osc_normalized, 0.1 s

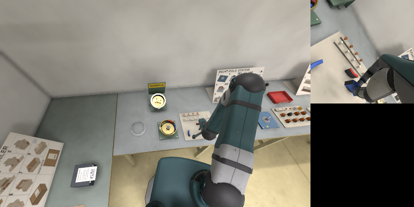R 473 -58 889, 12 -30 -95, 97 25 5, 0, tips 15 37 124, 16 56 125, 6 45 63. Base. Head 14 55. Camera 10 190 1758, 56 14 -82, 24 -97 0

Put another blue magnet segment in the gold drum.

[0.007, 0.135, 0.037, 0.003, -0.003, 0.082, 1.00, 0.000, 0.000, 0.000, 0.000, 0.000, 0.000, 0.000, 0.000, 0.000, 0.000, 0.000, 0.000, 0.000, 0.000]
